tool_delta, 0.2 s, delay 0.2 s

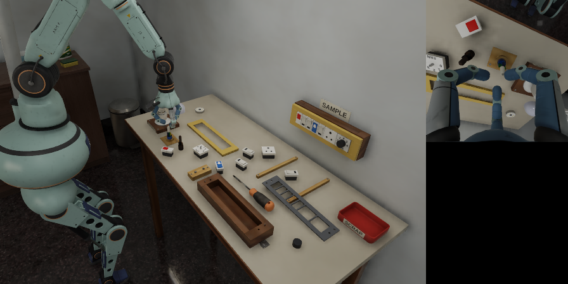R -177 643 1063, 0 100 0, -40 0 92, 29, tips 0 -22 132, 20 11 133, -20 11 133. Base. Camera 1529, 0 57 82, 100 0 0

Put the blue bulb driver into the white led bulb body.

R504512500499500500500t500500500i500500500m499501499 B500500500
